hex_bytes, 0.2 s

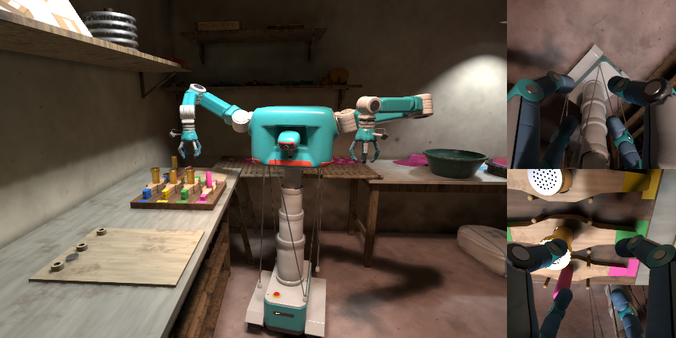R -320 293 1426, 0 100 0, 74 0 67, 62, tips 0 -38 123, 38 0 123, 0 38 123, -37 0 123. L 444 260 1149, 0 100 1, -29 1 -96, 45, tips 0 29 124, 30 0 123, 0 -29 123, -30 0 123. Base. Camera 499, 0 25 97, 100 1 0

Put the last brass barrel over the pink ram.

8068057FC8008008008278008008008008008008008008008008008007FB8057FE800800800A4980080080080080080080080080080080080079B8176EE
